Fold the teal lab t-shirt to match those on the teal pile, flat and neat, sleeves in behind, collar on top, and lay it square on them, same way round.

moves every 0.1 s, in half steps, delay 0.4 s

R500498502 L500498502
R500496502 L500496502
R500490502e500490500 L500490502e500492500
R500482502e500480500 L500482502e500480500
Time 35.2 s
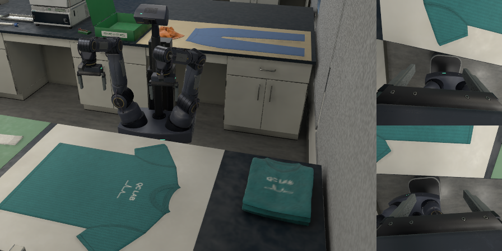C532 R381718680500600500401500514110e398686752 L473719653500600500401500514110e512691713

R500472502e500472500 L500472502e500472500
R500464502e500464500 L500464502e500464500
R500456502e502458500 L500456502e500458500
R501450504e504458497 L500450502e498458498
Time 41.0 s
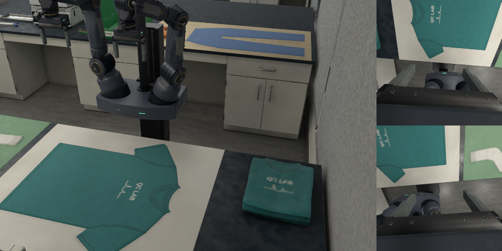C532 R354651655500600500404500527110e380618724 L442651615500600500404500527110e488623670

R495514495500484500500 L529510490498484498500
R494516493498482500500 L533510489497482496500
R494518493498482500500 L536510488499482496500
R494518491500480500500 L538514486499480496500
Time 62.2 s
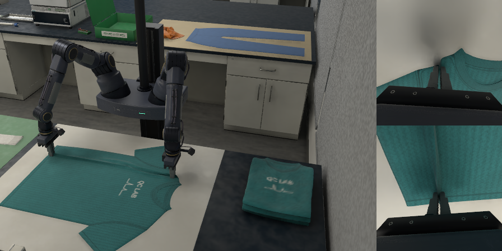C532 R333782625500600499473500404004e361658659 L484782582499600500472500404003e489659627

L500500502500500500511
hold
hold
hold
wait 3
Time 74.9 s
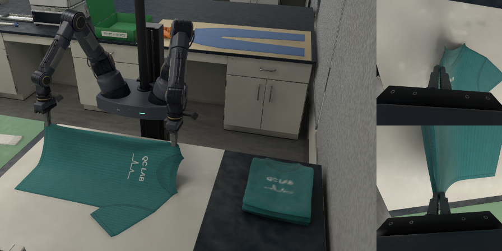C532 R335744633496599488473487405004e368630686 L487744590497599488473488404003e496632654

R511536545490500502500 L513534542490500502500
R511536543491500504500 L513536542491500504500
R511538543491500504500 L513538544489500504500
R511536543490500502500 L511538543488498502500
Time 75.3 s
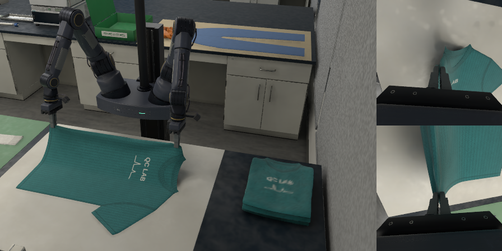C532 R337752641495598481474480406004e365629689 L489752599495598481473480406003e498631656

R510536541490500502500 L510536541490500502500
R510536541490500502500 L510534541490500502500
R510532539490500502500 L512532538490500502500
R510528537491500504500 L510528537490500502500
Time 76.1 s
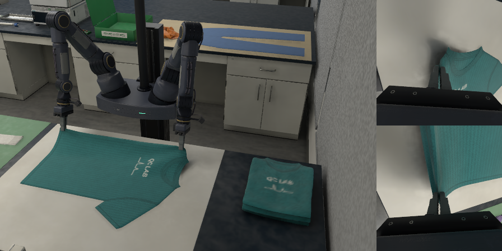C532 R342767658490594468475466409004e345636694 L494767615492594467475466409003e507636652

R508520531492500502500e460534502 L508520531492500502500e518526480
R508518529492500502500e464534501 L508518529494500501500e516526480
R507514525492500502500e466532503 L508514527494500501500e517526482
R507512523494500501500 L507512525492500502500e519526484
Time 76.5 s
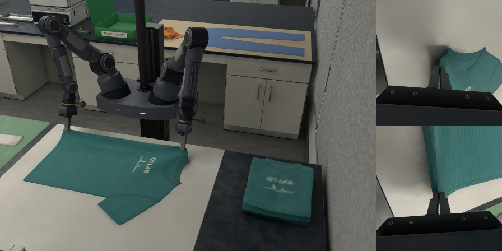C532 R344773665489592462475460412004e334643697 L496773622490592461475460412003e513641648

R505512524494500501500 L509512523492500502500
R505512524495500503500 L507512523
R504510522495500503500 L506510519496500501500
R506510519494500501500 L506510519494500501500
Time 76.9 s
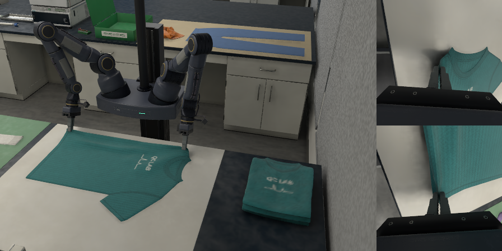C532 R345776670488590457476456414004e327650697 L498776628489590457476456414003e516647644

R506510519 L506510519495500503500
R504508518496500501500 L506508517
R502504512 L502504512498500500500
hold
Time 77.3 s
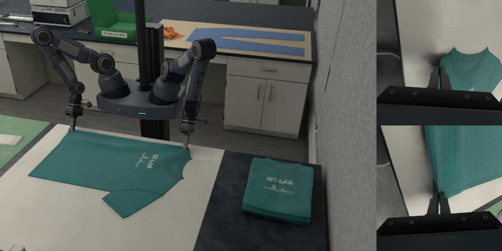C532 R346779674487588454477452415004e321656698 L499779632488588454476452415003e521652642

hold
hold
hold
hold
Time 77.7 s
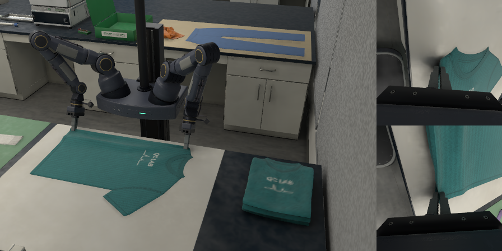C532 R347780677487587452477451416004e319660699 L499780634487587453477451416003e523655641

hold
R500496502 L500492500498500500500
R501494504500500500518 L500488500496500501519
hold
hold
R500500502 L500498500
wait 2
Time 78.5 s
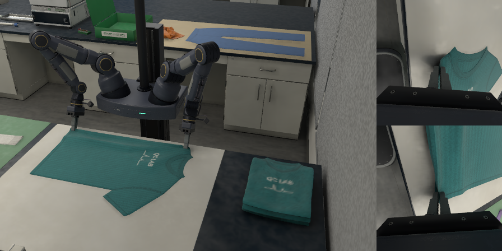C532 R347779677487587453477451416004e319659699 L499779634487586452477450417003e524654642

hold
hold
R505492513502500500500 L503492514504500499500
R507484523508500498500 L507484523508500498500
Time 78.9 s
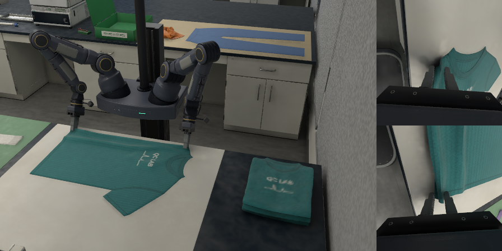C532 R347779677487587453477451416022e319659699 L499778634487586451477450417022e524654642

R505478525512500498500 L507478525510500498500
R504474522514500497500 L506474519514500497500
R503468516518500496500 L505468515519500494500
R502462512521500494504 L504462511521500494504
R499456506523500493500 L501456504521500494500
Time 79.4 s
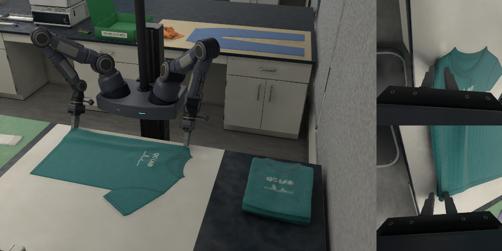C532 R348777681488589457476455414022e322654701 L500776637488589455476454415022e523649647

R498450498522500496510 L499450496521500494509
R498456488516500497500 L496456489518500496500
R498464482511500496500 L497464484512500498500
R498470480509500496500 L496470482510500498500
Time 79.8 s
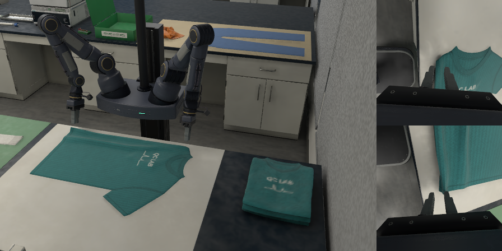C532 R348769683491595470475469408022e337637706 L501768639492595469474468409027e515635659

R496470478509500496505 L494470481510500498505
R491466467512500498500 L491466467512500498500
R486464452512500498503e581488459 L486464454511500496503
R484470442512500498500e566498452 L484472444511500496500
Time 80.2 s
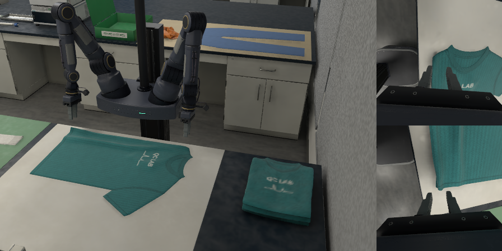C532 R348761680494598479474478406032e351628707 L500761637494597478474477406031e509628668

R483480438512500498500 L484480440511500496500
R483488438512500498500 L483486436512500498500
R483490438510500498504 L481490437510500498504
R481490437508500498500 L480492435508500498500
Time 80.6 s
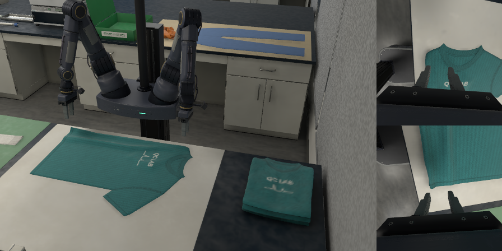C532 R345754670497599488473487404040e370624699 L498753627497599487473486405039e503625670

R483492436505500497500 L483492436506500499500
R483494438505500497500e510526451 L483494438506500499500
R484496440504500499500 L484494442
R485496446502500500500 L485496446502500500500
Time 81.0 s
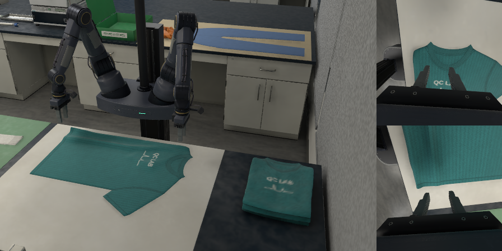C532 R341751656498600496473496404044e375628688 L494751613499600495473495404043e498628661

R486496452502500500503 L486496450502500500503
R487498458 L487498456
R488498460 L490498459
R488498464500500500500 L491498465
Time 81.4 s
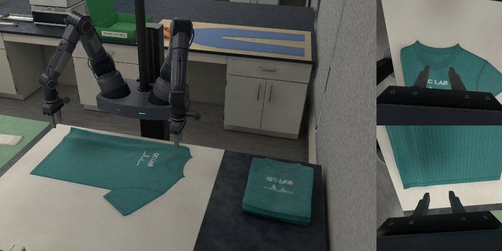C532 R338751643500600499473499404044e376633679 L490750600499600499473498404043e494632653

R491498467500500500503 L492498469500500500500
R494500479e502514481 L494498481
Re504508489
L500498502
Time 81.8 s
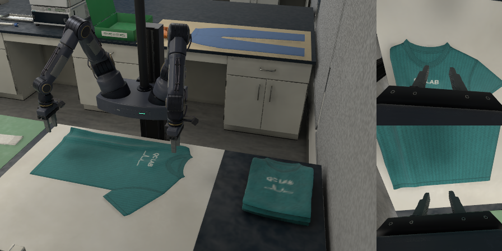C532 R335750634500600501473500404047e376637673 L487750591499600499473499404046e491636647

L500498502
hold
hold
R498508490 L496508491
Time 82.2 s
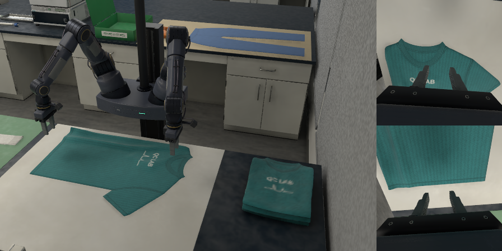C532 R334751631500600501473501404047e376639671 L487750588499600500473500404046e490637646

R495518476 L493518477
R491530465 L491530465
R490538461 L488538462
R490548459 L488548460
R490556459 L488556460
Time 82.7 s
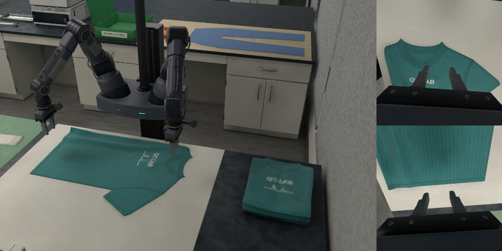C532 R334752629500600500473500404047e375641669 L486751586500600500473499404046e489639643

R491562465e487560456 L489562466
R494564473e490558461 L490566473
R494560483e488552470 L494562483
R496554489e487546476 L498554490
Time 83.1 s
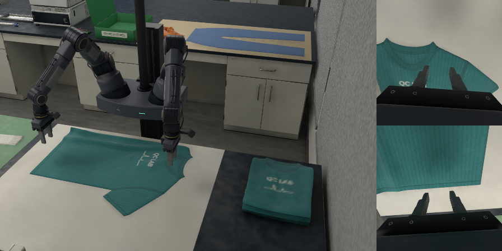C532 R332761620500600501473501404047e372651661 L484760577500600500473500404046e486649633

R499542494e490536482 L499544494
R500532498e493526487 L500534498
R500518500e496516493 L500518500
L500504502
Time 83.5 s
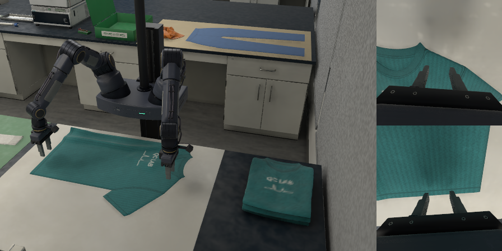C532 R330773615500600501473501404047e370659655 L482773572500600500473500404046e484657627

hold
hold
hold
R500498502
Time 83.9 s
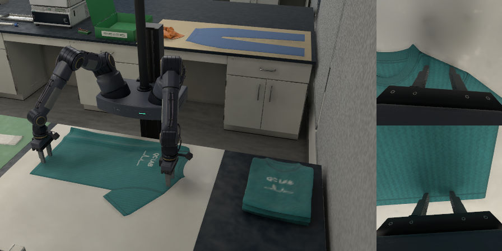C532 R330780614500600501473501404047e369665652 L482780571500600500473500404046e484663624

R500502502 L500502502
R500510502 L500510502
R500512502 L500514502
R500508502500500500497 L498510502
R501506504500500500496 L498506502500500500497
R500506502500500500509 L500506502500500500496
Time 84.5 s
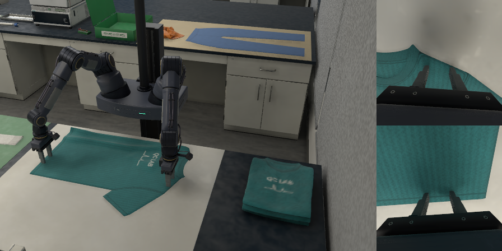C532 R330781614500600500473500404047e369666652 L482781571500600499473499404046e484664624

L500504502500500500509
R501504504
R501504504
hold
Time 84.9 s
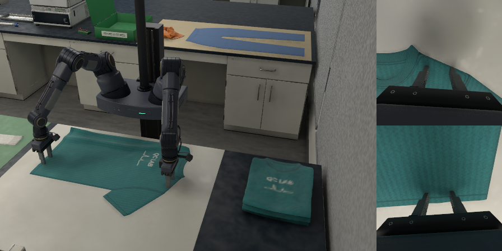C532 R330782614499600500473500404043e369666652 L482782571500600500473500404046e484665623

hold
hold
hold
L500502502
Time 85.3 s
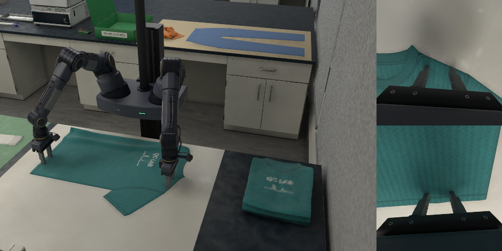C532 R330782614499600500473500404046e369666652 L482782571500600500473500404045e484665623

hold
hold
R501504504502500500496 L498504502500500500496
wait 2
L500502502
R501504504500500498500
L500504502
R501504504500500500496 L501504504498500498496
R501504506 L501504506
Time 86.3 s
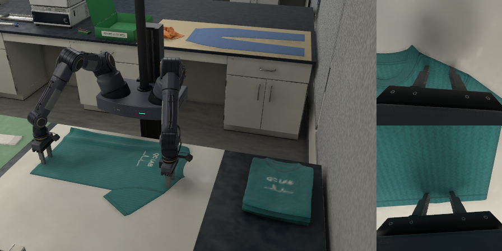C532 R330782614499600501473500404042e369666652 L482782571500600500473500404042e484665623

R502504508502500500496 L502504508500500500496
R502504510 L502504508
R502504510500500500496 L502502508500500500496
R502504510 L502504510
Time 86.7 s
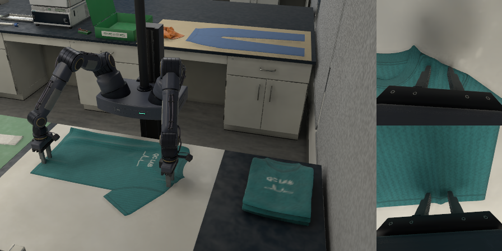C532 R330782614500600500473500404038e368666652 L482782571500600499473499404038e483664624

R502504510500500500496 L502504508500500500496
R502504510 L502504508
R502504510502500500496 L502504508500500500496
L502504510
